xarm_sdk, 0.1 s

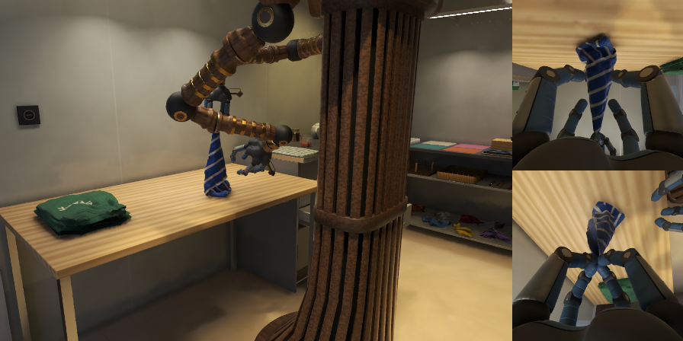R 674 -16 1160, 17 0 -99, -30 95 -5, 1, tips 0 -13 173, 11 1 172, 0 8 171, -8 -2 171. L 493 -20 982, 84 0 -55, -38 71 -60, 70, tips 0 45 179, 45 0 179, 0 -45 179, -45 0 179. Base. Camera -670 1101 1319, 68 -70 -22, -72 -69 0
right.set_servo_cartesian([673.9, -15.8, 1159.9, -176.9, 9.2, -161.9])
right.set_gripper_position(5)
right.move_thumb(0.0, -13.0, 173.4)
right.move_index(11.5, 1.1, 172.1)
right.move_middle(0.2, 7.9, 170.5)
right.move_ring(-8.4, -2.4, 170.6)
left.set_servo_cartesian([492.7, -19.5, 981.9, -132.5, 36.2, -118.7])
left.set_gripper_position(306)
left.move_thumb(0.0, 45.4, 179.2)
left.move_index(45.4, 0.3, 178.9)
left.move_middle(0.1, -44.6, 178.9)
left.move_ring(-45.4, 0.2, 178.8)
base.move(0.0, 0.0, 0.0)

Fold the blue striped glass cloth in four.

right.set_servo_cartesian([674.9, -15.2, 1166.5, -177.9, 9.6, -168.0])
right.set_gripper_position(0)
right.move_thumb(0.0, 6.0, 159.6)
right.move_index(-17.4, 0.0, 149.6)
right.move_middle(0.3, -18.0, 150.2)
right.move_ring(17.4, 0.4, 150.2)
left.set_servo_cartesian([492.7, -19.6, 983.3, -131.7, 36.6, -118.3])
left.set_gripper_position(303)
left.move_thumb(0.0, 44.9, 178.5)
left.move_index(44.9, 0.3, 178.8)
left.move_middle(0.1, -45.0, 179.1)
left.move_ring(-44.2, 0.3, 178.7)
base.move(0.1, 0.1, 0.0)
